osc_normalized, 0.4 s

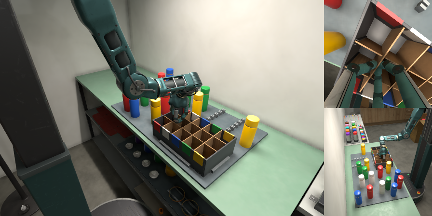R 441 13 102, 1 1 -100, 1 -100 -1, 0, tips 0 -11 152, 5 3 152, -5 3 151. Base. Camera -94 -522 632, 54 66 -52, 78 -63 0

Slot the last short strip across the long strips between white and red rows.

[-0.004, 0.001, -0.011, 0.000, 0.000, 0.000, 1.00, 0.000, -0.143, 0.087, 0.186, 0.106, 0.151, -0.172, 0.094, 0.137, 0.000, 0.000, 0.000]
